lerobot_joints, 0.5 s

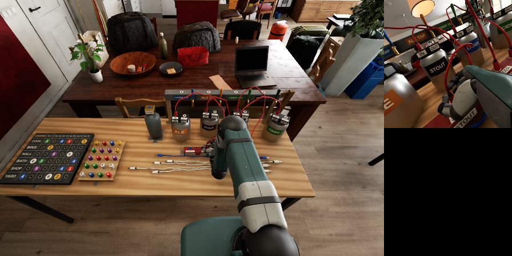R joints -4 81 102 -75 77, 638 81 75, 67 64 -38, 69 -73 -1, 8, tips 18 30 106, 18 63 107, 6 43 73. Torso joints 801. Base. Camera 18 172 949, 65 -1 -76, -1 -100 0
{"j1.pos": -4.4, "j2.pos": 81.5, "j3.pos": 101.7, "j4.pos": -75.3, "j5.pos": 76.6, "grip.pos": 8, "thumb_x.pos": 18.0, "thumb_y.pos": 30.2, "thumb_z.pos": 106.1, "index_x.pos": 18.1, "index_y.pos": 63.4, "index_z.pos": 107.5, "middle_x.pos": 6.2, "middle_y.pos": 43.3, "middle_z.pos": 72.9, "t1.pos": 800.9, "forward.pos": 0.0, "left.pos": 0.0, "turn_left.pos": 0.0}

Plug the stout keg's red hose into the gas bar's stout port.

{"j1.pos": -4.3, "j2.pos": 81.8, "j3.pos": 101.5, "j4.pos": -75.5, "j5.pos": 76.6, "grip.pos": 0, "thumb_x.pos": 18.0, "thumb_y.pos": 36.2, "thumb_z.pos": 106.1, "index_x.pos": 19.4, "index_y.pos": 53.9, "index_z.pos": 107.6, "middle_x.pos": 6.2, "middle_y.pos": 43.9, "middle_z.pos": 74.4, "t1.pos": 800.9, "forward.pos": 0.0, "left.pos": 0.0, "turn_left.pos": 0.0}
